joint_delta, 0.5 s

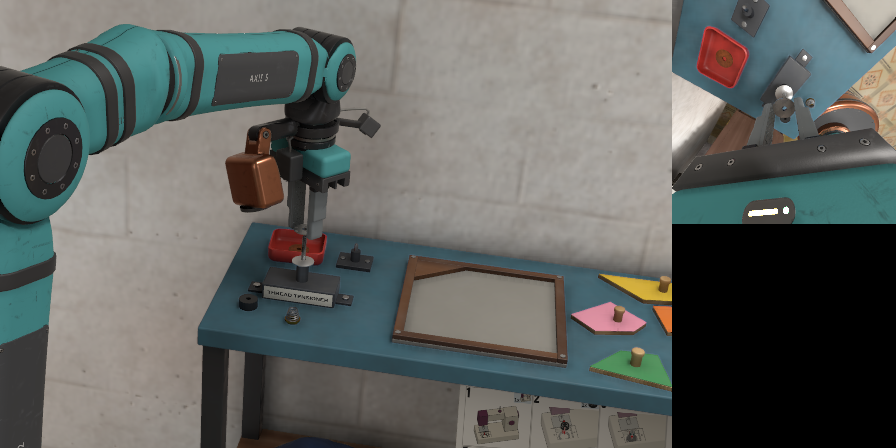R joints 39 2 100 0 77 -159, 540 -391 110, 0 0 -100, -87 -50 0, 28. Camera -778 -137 787, 87 -20 -45, -18 -98 7

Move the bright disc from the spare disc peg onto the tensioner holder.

R500506528500466500473
